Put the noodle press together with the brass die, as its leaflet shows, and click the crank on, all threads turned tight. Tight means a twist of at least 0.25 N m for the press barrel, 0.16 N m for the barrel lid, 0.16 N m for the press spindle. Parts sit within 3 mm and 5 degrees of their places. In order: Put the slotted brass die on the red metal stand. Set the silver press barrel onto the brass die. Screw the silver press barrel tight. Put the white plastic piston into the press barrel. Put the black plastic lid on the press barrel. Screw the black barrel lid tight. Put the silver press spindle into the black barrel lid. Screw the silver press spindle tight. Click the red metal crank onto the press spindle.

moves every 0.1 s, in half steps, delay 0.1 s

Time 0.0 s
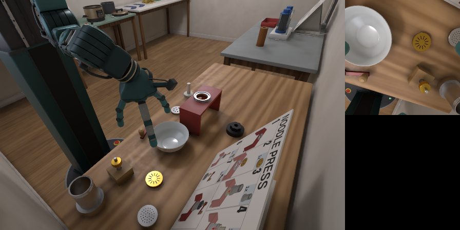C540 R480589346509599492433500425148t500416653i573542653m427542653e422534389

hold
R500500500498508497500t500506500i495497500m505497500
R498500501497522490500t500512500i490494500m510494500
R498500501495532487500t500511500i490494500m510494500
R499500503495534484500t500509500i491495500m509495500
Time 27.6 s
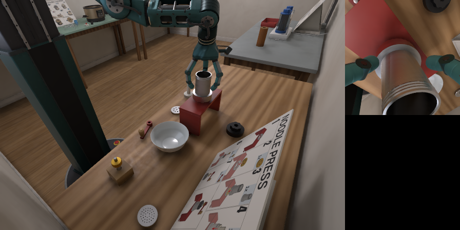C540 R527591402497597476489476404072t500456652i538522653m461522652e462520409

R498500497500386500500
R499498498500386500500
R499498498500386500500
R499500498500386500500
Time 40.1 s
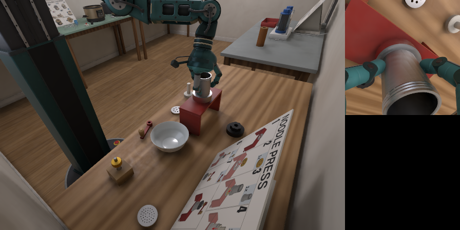C540 R527592401514597520553476581052t500466652i530517652m470517652e464518411

R500500504503614501500
R501500506503612501500
R501498506502612499500
R503500505502614499500
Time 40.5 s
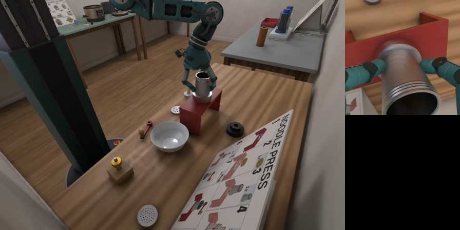C540 R527592401524597500597476503052t500466652i530517652m470517652e467515410

R505500504502614499500
R505498504501612497500
R504500502501612497500
R505500501500614500500
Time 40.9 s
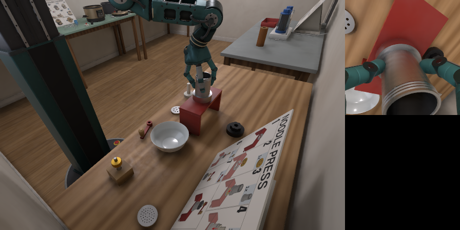C540 R527592402518597483573476436052t500466652i530517652m470517652e466516409

R505500501500614500500
R506500499499612498500
R506500499499612498500
R505500497499614498500
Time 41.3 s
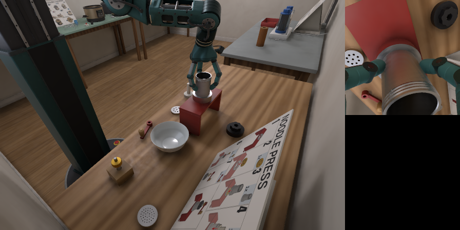C540 R527592402496597476489476404052t500466652i530517652m470517652e463519409

R505500497499614498500
R502500496499612498500
R502500496499606498500
R502498496500596500500
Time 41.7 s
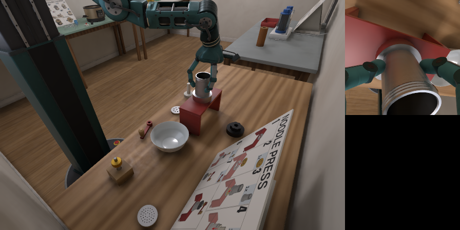C540 R527592402481597485426476437052t500466652i530517652m470517652e460522409

R501500497498580501500
R499500498498564501500
R499500503500542500500i478488491m525486489
R498500504498522501500
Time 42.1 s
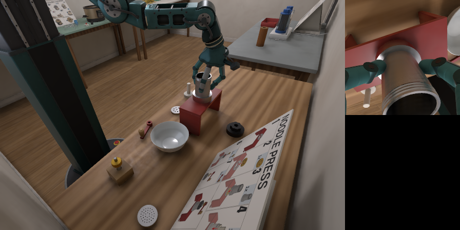C540 R528592401476597498403476492052t500467651i529517651m469518652e459524410

hold
hold
Rt500511497i482491494m520489493
R497498502t500504499i494497498m507496498
R497496502t500499500i501500500m499500500
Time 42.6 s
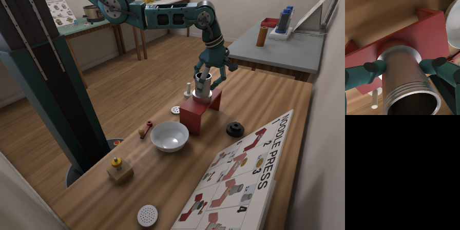C540 R528592401477597499403477496052t500467651i530517652m468518653e459524410

R497496502500504500500t500499500
R497494502501502495500t500499500i501500500m498501500
R497488502502500487500t500499500i501501500m498501500
R494482501501498481500t500495500i504503500m495503500
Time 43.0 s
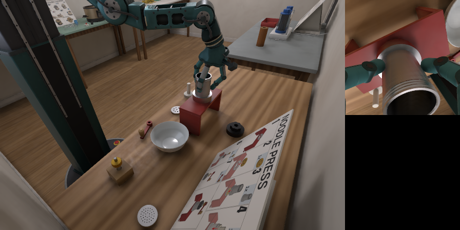C540 R528591401478598500402478497057t500465652i532518652m467519653e458525410

R494478501499498478500t500492501i507504500m495503500
R496472500500498477500
R497466499501498478500i503502500
R499458498502498487500t500498500
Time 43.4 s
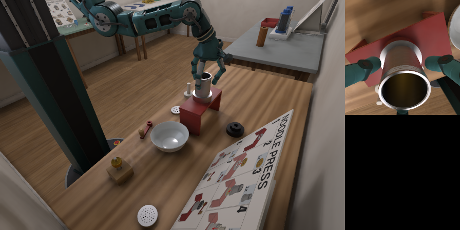C540 R527585402497600500400497495071t500457652i538522652m462522653e446536411

R496450500500496496500
R474452511497486488500
R446466527497472474500
R424494540494462466500
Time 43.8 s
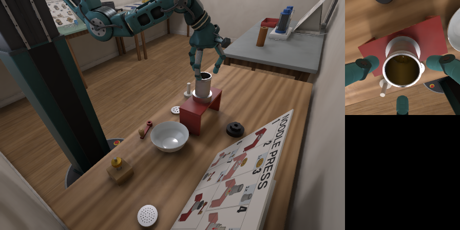C540 R525576402505600499401504490072t500456652i539522652m462522653e442538412

R413518553491456464500
R422536564491452468500
R443550573491450477500
R476562579491452489500
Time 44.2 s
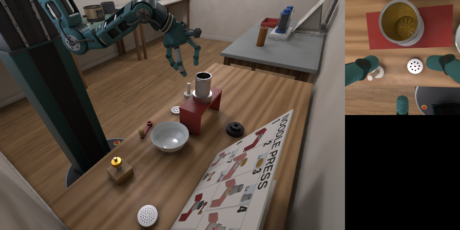C540 R507580415532595500416528454072t500456652i539522652m462522653e410550417

R508566581488454500500
R530566580489452513500
R543564574490452522500
R544560567491456528500
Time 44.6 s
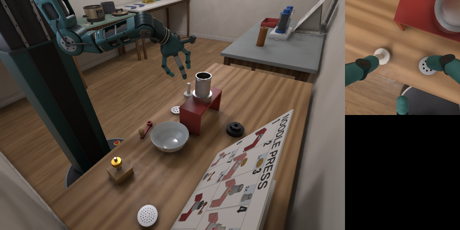C540 R508592431531595502434523428072t500456652i539522652m462522653e414550419

R538558561491460533500
R526550552493466532500
R512542540493472527500
R500526523496482516500
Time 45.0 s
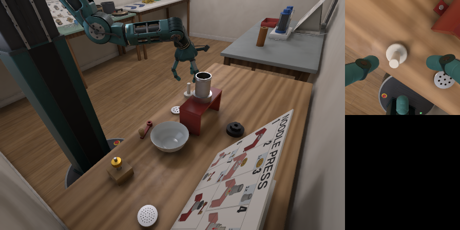C540 R516605444508600502456505410072t500456652i539522652m462522653e439540422

R498510508
hold
hold
hold
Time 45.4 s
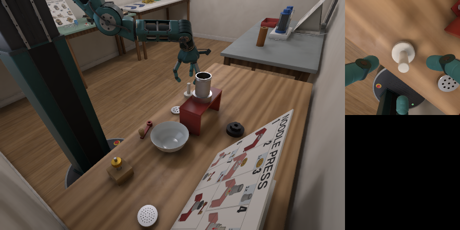C540 R516608447500600500463500407072t500456652i539522652m462522653e445536424

hold
R503516501500496500500t500504500i496498500m504498500
R504530500501494502500t500510500i491495500m509495500
R503532498501496502500t500512500i490494500m511494500
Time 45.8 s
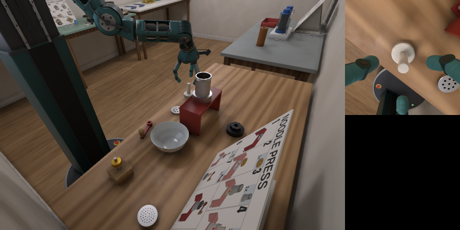C540 R516611447500600500465500406068t500458652i537521652m463521653e448534424

R503526498t500512500i490494500m511494500
R502516499t500504500i496498500m504498500
Rt500510497i488493496m513493495
Rt500502500i498499500m503498500
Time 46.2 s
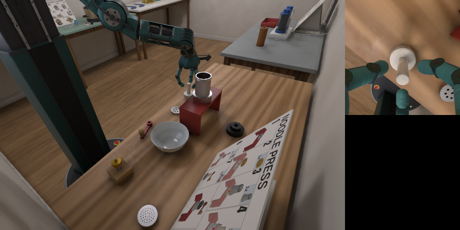C540 R517615447500600500466500406044t500470652i527516652m474515653e450532424

Rt500503501i497498501m502499501
Rt500508498i490494497m510494497
Rt500500501i501500500m500500501
Rt500503501i499499501m503499501
